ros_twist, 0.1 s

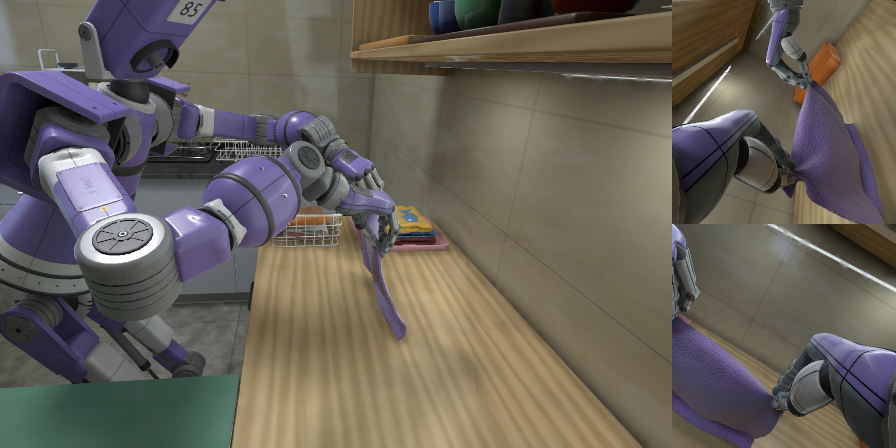R 580 -156 217, 30 13 -95, 94 10 31, 0, tips 16 38 125, 22 52 126, 5 51 126, -13 47 121. L 588 42 221, 51 -7 -86, -39 87 -30, 0, tips 16 -39 125, 22 -53 126, 5 -53 126, -13 -47 122. Base. Camera 451 -825 528, 6 92 -38, 100 -5 4

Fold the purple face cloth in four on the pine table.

right_twist: {linear: {x: -0.099, y: 0.005, z: -0.079}, angular: {x: 0.00, y: 0.11, z: 0.02}}
right_gripper: {position: 0.000}
right_thumb: {thumb_x: 0.000, thumb_y: 0.000, thumb_z: 0.000}
right_index: {index_x: 0.000, index_y: 0.000, index_z: 0.000}
right_middle: {middle_x: 0.000, middle_y: 0.000, middle_z: 0.000}
right_ring: {ring_x: 0.000, ring_y: 0.000, ring_z: 0.000}
left_twist: {linear: {x: -0.098, y: 0.005, z: -0.072}, angular: {x: 0.01, y: 0.03, z: 0.00}}
left_gripper: {position: 0.000}
left_thumb: {thumb_x: 0.000, thumb_y: 0.000, thumb_z: 0.000}
left_index: {index_x: 0.000, index_y: 0.000, index_z: 0.000}
left_middle: {middle_x: 0.000, middle_y: 0.000, middle_z: 0.000}
left_ring: {ring_x: 0.000, ring_y: 0.000, ring_z: 0.000}
cmd_vel: {linear: {x: 0.000, y: 0.000}, angular: {z: 0.00}}
